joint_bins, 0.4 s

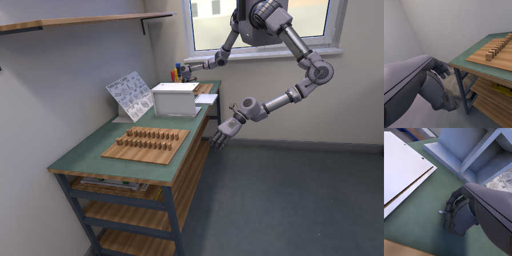R joints 18 28 61 64 -78 -87, 463 -412 798, 0 0 -100, 39 92 0, 0, tips 15 38 108, 21 53 109, 5 45 65, -12 41 58, -27 38 53. L joints -40 31 104 -39 -26 108, 331 432 878, 42 -13 -90, -71 -66 -24, 65, tips 15 -6 124, 24 -87 125, 5 -87 125, -14 -86 122, -36 -87 109. Torso joints 559. Base. Camera 436 1278 1417, 1 -88 -47, -99 5 -11

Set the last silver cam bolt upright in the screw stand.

124 131 140 130 125 136 0 128 128 128 128 127 128 128 128 128 128 129 127 128 128 128 128 128 128 128 128 128 173 128 128 128 128 128 128 128 128 128 128 128 128 128 128 128 128 128 128 128
